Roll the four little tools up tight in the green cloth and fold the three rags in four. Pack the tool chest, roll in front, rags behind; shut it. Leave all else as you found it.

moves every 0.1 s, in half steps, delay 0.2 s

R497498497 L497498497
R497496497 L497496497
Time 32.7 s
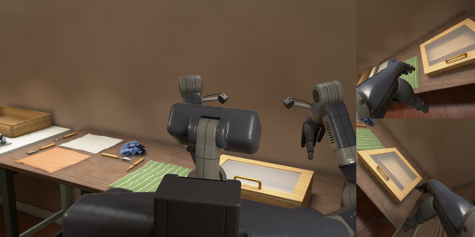C514 R604595537500600500517500599096t515488623i521606624m504606625r487607622l472604602e624607476 L516597565500600500483500401096t515512623i521394624m504394625r487393622l472396602e519605495

R497488497e499490501 L497488497e499490501
R497476497e499478501 L497476497e499478501
R497464497e499468501 L497466497e499468501
R497456497e499460501 L497458497e497460503
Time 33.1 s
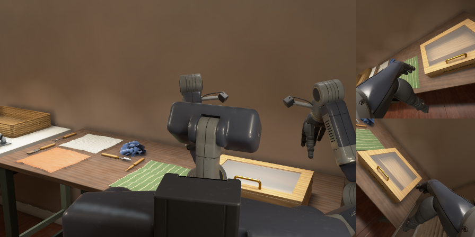C514 R604593537500600500517500599096t515488623i521606624m504606625r487607622l472604602e624606476 L516595565500600500483500401096t515512623i521394624m504394625r487393622l472396602e519604495

R497448500e497452503 L497448497e494452503
R497450500e497452503 L496450499e496452502
R497454497e499456501 L496454499e499456501
R497456497e500458500 L499458499e499458501
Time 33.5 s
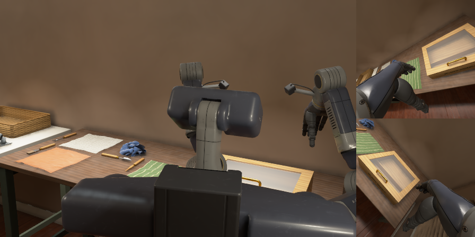C514 R604584537500600500517500599096t515488623i521606624m504606625r487607622l472604602e624597476 L516586565500600500483500401096t515512623i521394624m504394625r487393622l472396602e519595495

R497456497e499460501 L499458499e499460501
R497456497e499460501 L497458497e499458501
R497458497e500460500 L497460497e499460501
R497462497e500464500 L497462497e499464501
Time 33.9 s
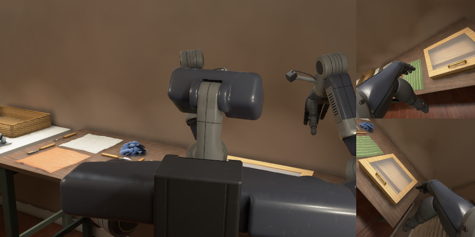C514 R604573537500600500517500599096t515488623i521606624m504606625r487607622l472604602e624587476 L516575566500600500483500401096t515512623i521394624m504394625r487393622l472396602e518586495

R497464497e499466501 L497464497e499464501
R496464499e499466501 L497464497e499464501
R496462499e499464501 L499464499e499466501
R497462497e500466503 L497464497e500466503
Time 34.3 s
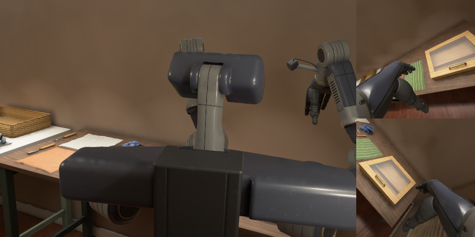C514 R604565537500600500517500599096t515488623i521606624m504606625r487607622l472604602e624579476 L516567565500600500483500401096t515512623i521394624m504394625r487393622l472396602e518577495

R497460497e500462503 L497460497e500462503
R497454497e499456501 L497454497e499456501
R497454497e500456500 L497454497e499456501
R497456497e500458500 L496456499e499456501
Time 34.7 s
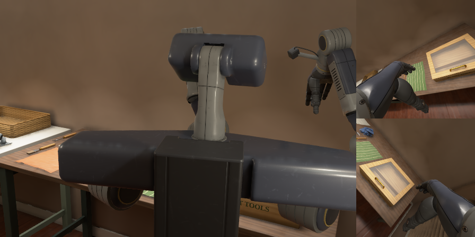C514 R604557537500600500517500599096t515488623i521606624m504606625r487607622l472604602e624571476 L516559565500600500483500401096t515512623i521394624m504394625r487393622l472396602e519569495

R497456497e499460501 L497458497e499458501
R497462497e499464501 L497462497e499464501
R497470497e501472501 L497472497e501472501
R497482497e503482500 L497482497e503482500
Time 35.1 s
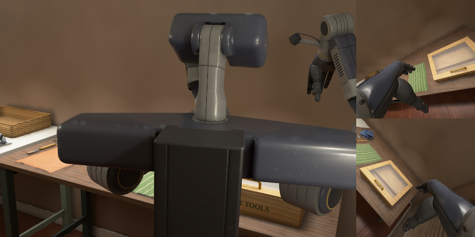C514 R604548537500600500517500599096t515488623i521606624m504606625r487607622l472604602e624561476 L516551566500600500483500401096t515512623i521394624m504394625r487393622l472396602e519559495

hold
hold
hold
R496496499
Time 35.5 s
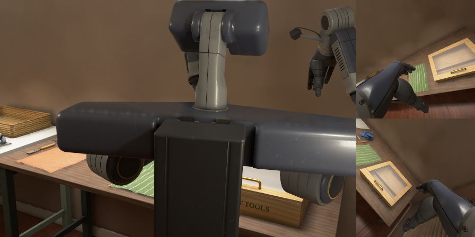C514 R604545537500600500517500599096t515488623i521606624m504606625r487607622l472604602e624557476 L516547565500600500483500401096t515512623i521394624m504394625r487393622l472396602e519555494

hold
hold
Le488514516
Le477522530
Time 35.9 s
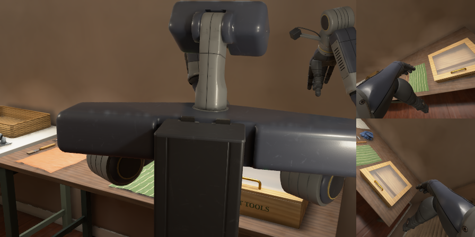C514 R604545537500600500517500599096t515488623i521606624m504606625r487607622l472604602e624557476 L516547565500600500483500401096t515512623i521394624m504394625r487393622l472396602e519555494

Le473526532
Le474520528
L496500499
hold
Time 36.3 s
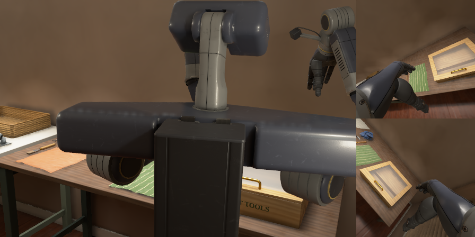C514 R604545537500600500517500599096t515488623i521606624m504606625r487607622l472604602e624557476 L516547565500600500484500401096t515512623i521394624m504394625r487393622l472396602e516559499

hold
hold
B504503498
B511508494
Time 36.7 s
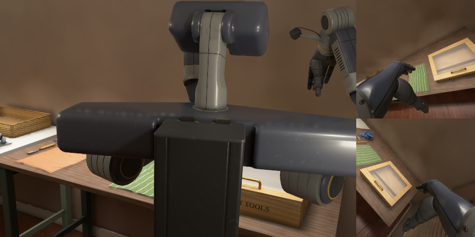C514 R604545537500600500517500599096t515488623i521606624m504606625r487607622l472604602e624557476 L516547566500600500483500401096t515512623i521394624m504394625r487393622l472396602e514560501

B520514489
B527520484
B534525481
B540528478
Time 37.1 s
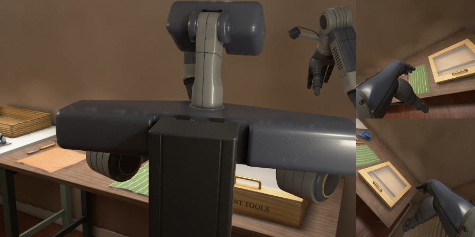C514 R604544539500600500518500598096t515488623i521606624m504606625r487607622l472604602e623557479 L517546569500600500482500402096t515512623i521394624m504394625r487393622l472396602e513560506

B545531475
B549534472
B552536470
B553537470
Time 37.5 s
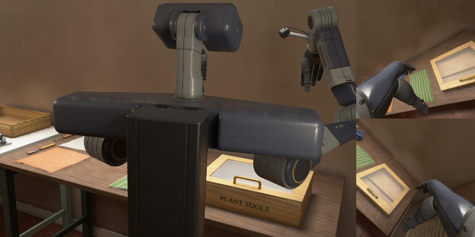C514 R603544555500600500526500597096t515488623i521606624m504606625r487607622l472604602e618557490 L518547591500600500474500403096t515512623i521394624m504394625r487393622l472396602e510560525

B553538470
B552537471
B550535472
B546532474
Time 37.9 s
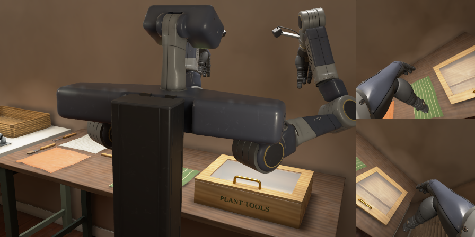C514 R603545572500600500535500594096t515488623i521606624m504606625r487607622l472604602e612557506 L522547616500600500465500406096t515512623i521394624m504394625r487393622l472396602e508560550

B542529476
B536526479
B529521483
B522516487
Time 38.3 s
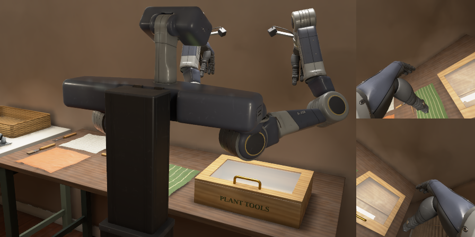C514 R605545587500600500542500591096t515488623i521606624m504606625r487607622l472604602e609557520 L528547637500600500458500409096t515512623i521394624m504394625r487393622l472396602e509560572

B515511492
B507505496
hold
hold
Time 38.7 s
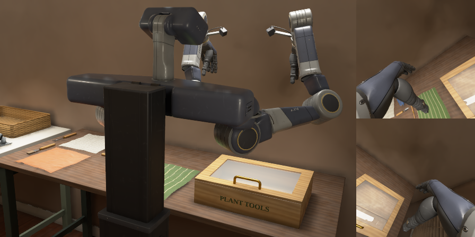C514 R606545593500600500545500589096t515488623i521606624m504606625r487607622l472604602e607557527 L530547646500600500455500411096t515512623i521394624m504394625r487393622l472396602e509560584

hold
hold
hold
hold
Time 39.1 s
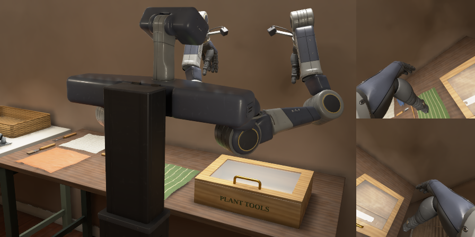C514 R607544591500600500545500589096t515488623i521606624m504606625r487607622l472604602e608557527 L531546644500600500455500411096t515512623i521394624m504394625r487393622l472396602e510560584

hold
hold
R487514491501500499500t500502501i500498501m500498500r500498500l500498501e507512487 L481504494501496499500e505506494
R473532488506500497500t500510501i500490501m500489500r500489500l500492504e516522471 L464510494503492500500e509512487
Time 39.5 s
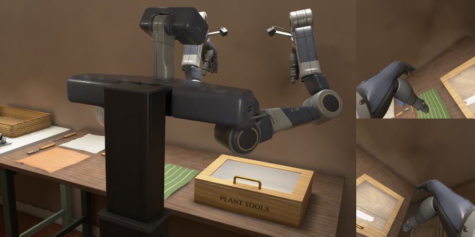C514 R606545593500600500545500589096t515488623i521606624m504606625r487607622l472604602e607557528 L531547646500600500455500411096t515512623i521394624m504394625r487393622l472396602e509560584

R461550483508500497500t500511501i500489501m500488500r500488500l500492504e521528451 L447516495503486500500e516518477
R451562479508500497500t500513500i500488500m500488500r500489500e525526436 L436520492503482500500e517516470
R447572475510500495500t500512500i500489500m500488500r500488500l501494503e522522424 L426524491506480500500e517518470
R443578474511500494500t500513500i500488500m500488500r500488500l501488503e517514420 L422526490506480500500e515518470
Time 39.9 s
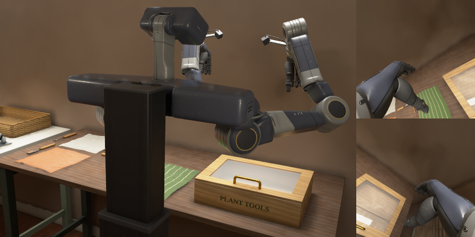C514 R602551591502600503545496589086t515497624i521596626m504597625r488597622l472598606e610561521 L524549645500600501461501408096t515512623i521394624m504394625r487393622l472396602e512562581

R440582474510500495500t500514500i500488500m500488500r500488500l500482502e510510425 L419528490504478501500e515512473
R440582474510500495500t500512500i500489500m500488500r500488500l500485501e507522446 L418528491504478501500e513508471
R440582474511500497500t500504500i500499500m500499500r500495500l500496500e505542469 L419528493504478501500e512502470
R440582474511500497500t501513498i500494499m500497499r500495500l500498500e502550483 L420528491504478501500e512496467
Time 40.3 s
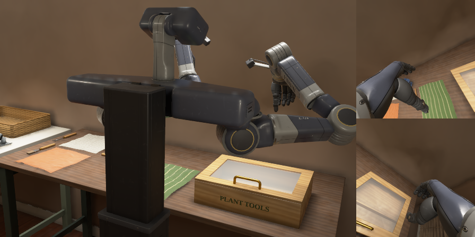C514 R590568586506599511545488589056t515512624i521582626m504583625r488583622l473584609e614564504 L508555643500600505476505403096t515512623i521394624m504394625r487393622l472396602e515565574

R441582475510500495500t500499500i500499500m500499500e500546489 L420526491506478500500e509494470
R443580474511500494500t500509498i500492499m500494499 L420526491506478500500e506502481
R441580472511500494500t499497501i500499500m500498500 L419528490504478501500e500514503
R441582475511500494500t500506500i500497500m500499500 L419528490504478501500e498522514
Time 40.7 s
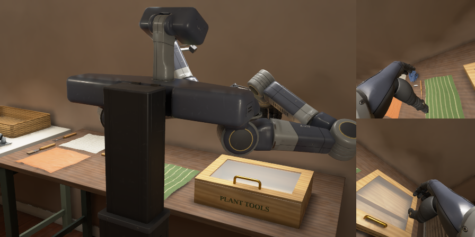C514 R578587581509598519544479587039t516523624i521575625m504577625r488575622l472577609e614573499 L491561642500600509492508401096t515512623i521394624m504394625r487393622l472396602e517565567

R444580478508500494500t500496501i500502501m500500501 L419528493506478500500e496524519
R460556484507498496500 L425526493506480500500e494520521
R481522494 L453516494503488500500e498514511
R494502497500500500500
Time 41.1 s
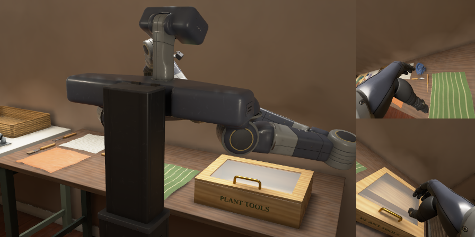C514 R566605576514595527543470585035t515524624i521573625m504575625r488575622l472577609e614581501 L474567640498599512508512401096t515512623i521394624m504394625r487393622l472396602e517568569

Rt500499500 L497498497
L499498499
hold
hold
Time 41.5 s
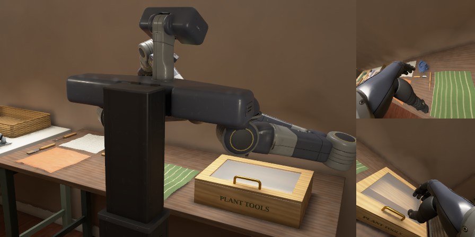C514 R564608575514595528543469585039t515520624i521574626m504574626r488574622l472577609e614583502 L469569640497599513514513402096t515512623i521394624m504394625r487393622l472396602e517570571

L494500500
R496498499
L496498499
R496498499
hold
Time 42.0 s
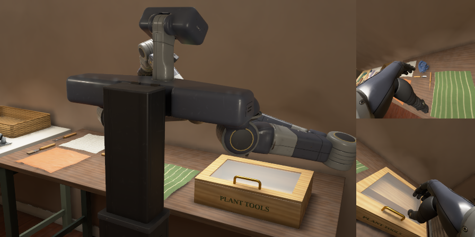C514 R564608575514595528543469585040t515520624i521574626m504574626r488574622l472577609e614582502 L468569640497599513514513402096t515512623i521394624m504394625r487393622l472396602e516569571

hold
R499510501
R497522503
R495536506499500501500
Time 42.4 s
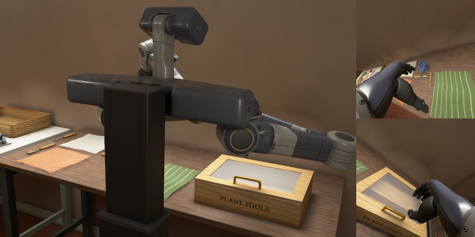C514 R564607575514595528543469585040t515520624i521574626m504574626r488574622l472577609e614582502 L468569640497599513514513402096t515512623i521394624m504394625r487393622l472396602e516569571

R495544509496500502500
R498550511496500502500
R498556511 L496500499
R496558510499500501500e493522496
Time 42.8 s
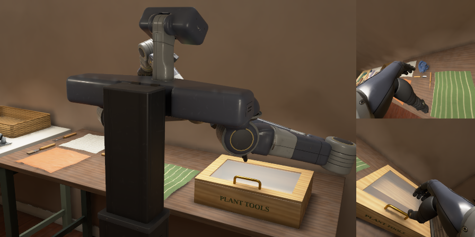C514 R564615577513595527543470585040t515520624i521574626m504574626r488574622l472577609e613586502 L468569640497599513514513402096t515512623i521394624m504394625r487393622l472396602e516569571

R495556511496500502500
R498556511
R499556513499500501500
R500550511
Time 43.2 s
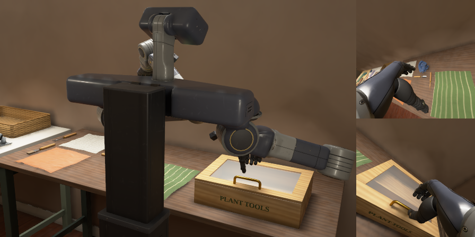C514 R564626579512596525543472586040t515520624i521574626m504574626r488574622l472577609e612592501 L468569640497599513514513402096t515512623i521394624m504394625r487393622l472396602e516569571

R502542507e494512497
R502532504e497504500
R502522504
hold
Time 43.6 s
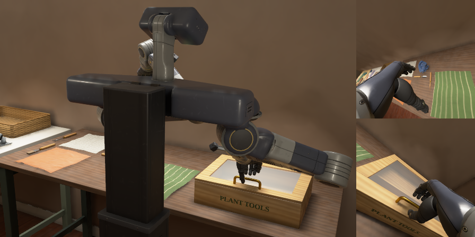C514 R564639582512596524543474586040t515520624i521574626m504574626r488574622l472577609e610596500 L468569640497599513514513402096t515512623i521394624m504394625r487393622l472396602e516569571

hold
R497498500
hold
Rt500504500i500494500m500495500r500495500l500496500
Rt500505500m500494500l500495500
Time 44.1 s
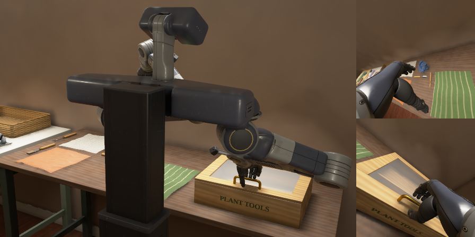C514 R564642583512596524544474586040t515520624i521574626m504574626r488574622l472577609e610597500 L468569640497599513514513402096t515512623i521394624m504394625r487393622l472396602e516569571

Ri500493499r500495500l500495500
Rt500504500i500493499m500494499r500495500l500495500
Rt500504500i500494500m500494500r500495500l500495500
Rt500504500m500495500r500495500l500495500
